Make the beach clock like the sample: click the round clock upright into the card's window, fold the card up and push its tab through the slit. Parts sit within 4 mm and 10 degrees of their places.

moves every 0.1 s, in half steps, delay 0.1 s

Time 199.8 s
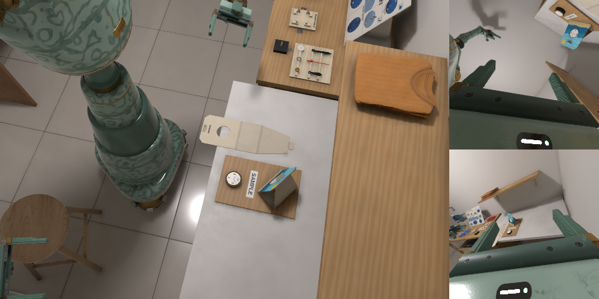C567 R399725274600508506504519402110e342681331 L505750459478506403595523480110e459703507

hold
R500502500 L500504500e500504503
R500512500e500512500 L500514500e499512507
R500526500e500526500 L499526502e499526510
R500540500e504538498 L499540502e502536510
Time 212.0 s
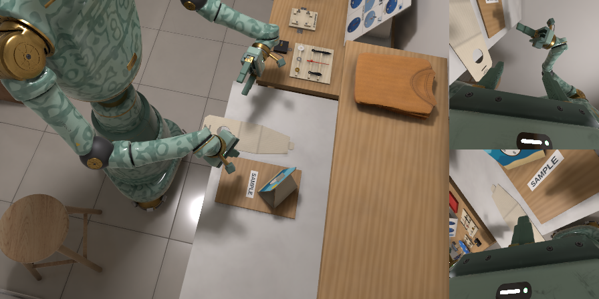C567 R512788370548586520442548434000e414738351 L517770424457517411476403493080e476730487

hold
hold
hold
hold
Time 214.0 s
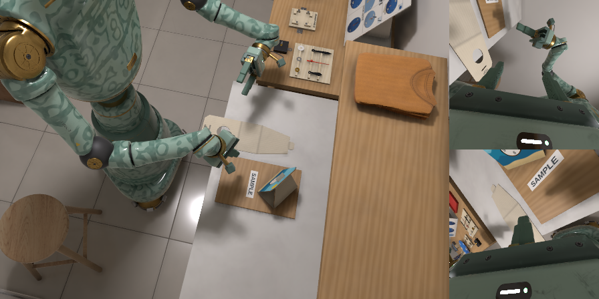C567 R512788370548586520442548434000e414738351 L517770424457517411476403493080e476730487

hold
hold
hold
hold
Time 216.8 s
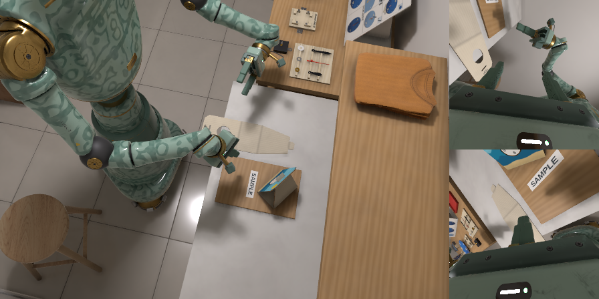C567 R512788370548586520442548434000e414738351 L517770424457517411476403493080e476730487

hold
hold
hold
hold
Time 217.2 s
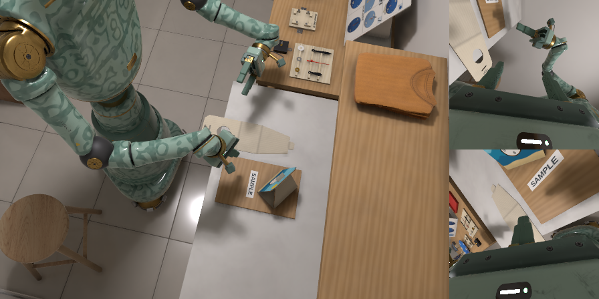C567 R512788370548586520442548434000e414738351 L517770424457517411476403493080e476730487

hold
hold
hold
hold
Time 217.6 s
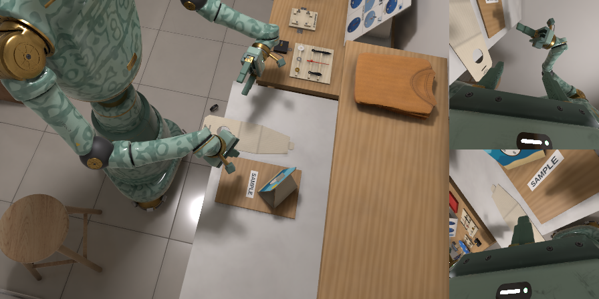C567 R512788370548586520442548434000e414738351 L517770424457517411476403493080e476730487

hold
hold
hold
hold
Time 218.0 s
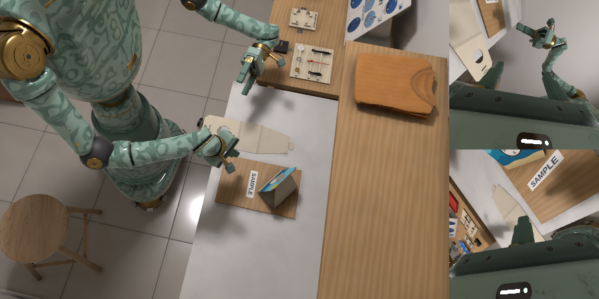C567 R512788370548586520442548434000e414738351 L517770424457517411476403493080e476730487

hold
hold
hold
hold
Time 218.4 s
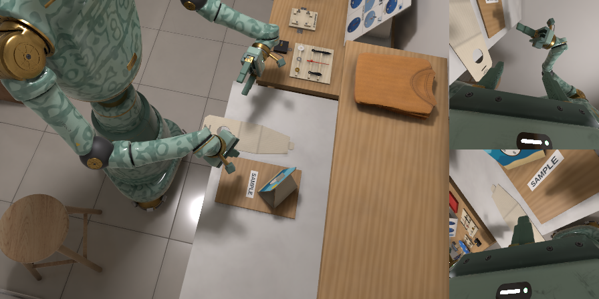C567 R512788370548586520442548434000e414738351 L517770424457517411476403493080e476730487

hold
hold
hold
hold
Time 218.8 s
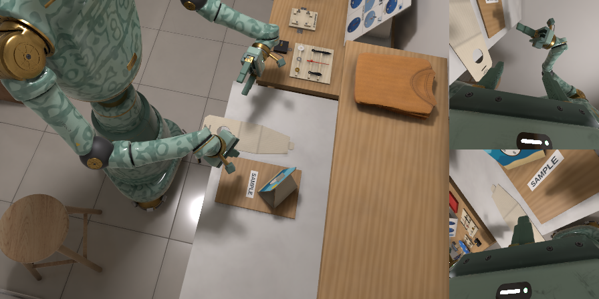C567 R512788370548586520442548434000e414738351 L517770424457517411476403493080e476730487

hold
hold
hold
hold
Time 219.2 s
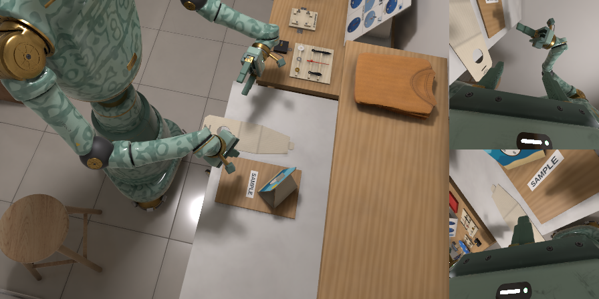C567 R512788370548586520442548434000e414738351 L517770424457517411476403493080e476730487

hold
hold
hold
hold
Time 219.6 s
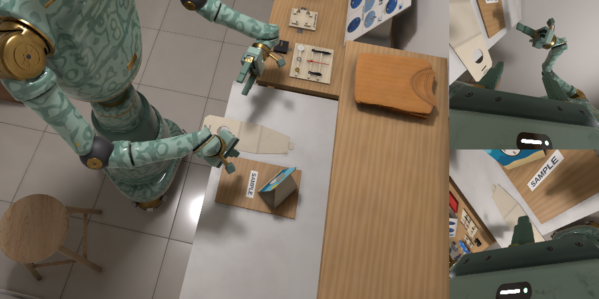C567 R512788370548586520442548434000e414738351 L517770424457517411476403493080e476730487

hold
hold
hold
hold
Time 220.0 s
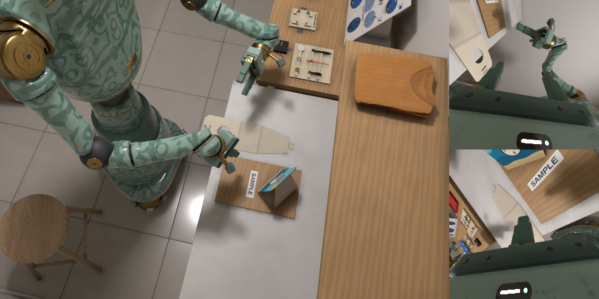C567 R512788370548586520442548434000e414738351 L517770424457517411476403493080e476730487

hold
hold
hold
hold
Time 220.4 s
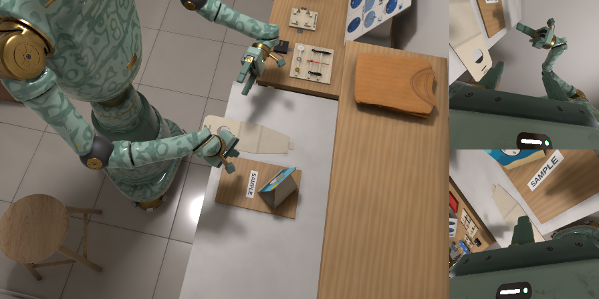C567 R512788370548586520442548434000e414738351 L517770424457517411476403493080e476730487

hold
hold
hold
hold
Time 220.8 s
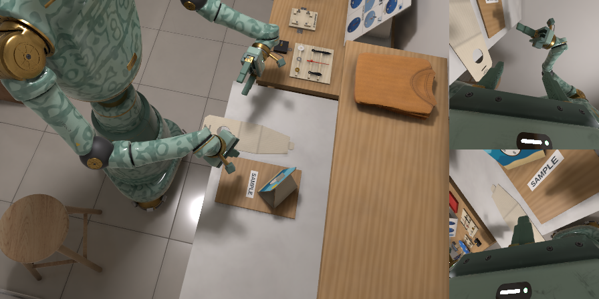C567 R512788370548586520442548434000e414738351 L517770424457517411476403493080e476730487

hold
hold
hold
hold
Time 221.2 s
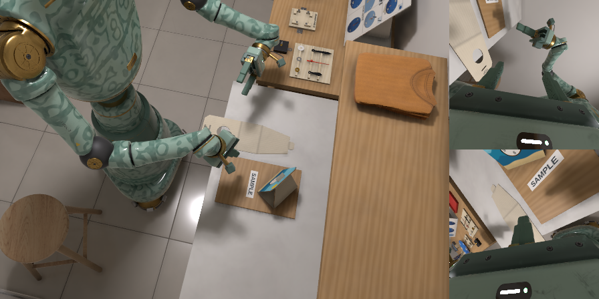C567 R512788370548586520442548434000e414738351 L517770424457517411476403493080e476730487

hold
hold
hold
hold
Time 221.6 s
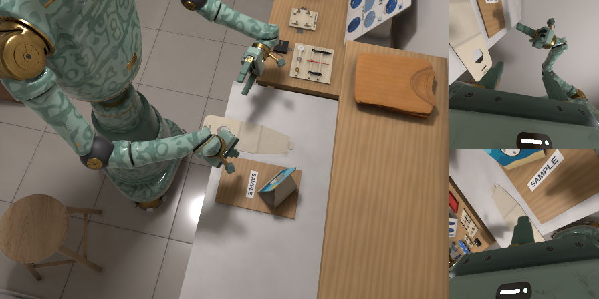C567 R512788370548586520442548434000e414738351 L517770424457517411476403493080e476730487

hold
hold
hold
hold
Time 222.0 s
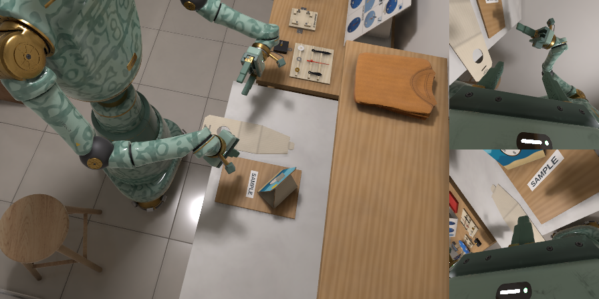C567 R512788370548586520442548434000e414738351 L517770424457517411476403493080e476730487

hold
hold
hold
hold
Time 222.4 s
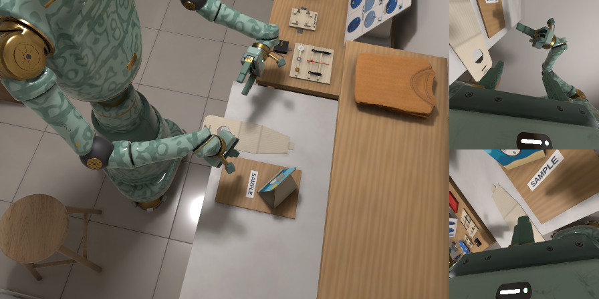C567 R512788370548586520442548434000e414738351 L517770424457517411476403493080e476730487

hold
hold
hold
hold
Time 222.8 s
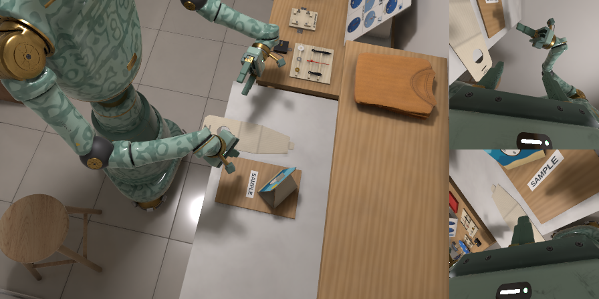C567 R512788370548586520442548434000e414738351 L517770424457517411476403493080e476730487

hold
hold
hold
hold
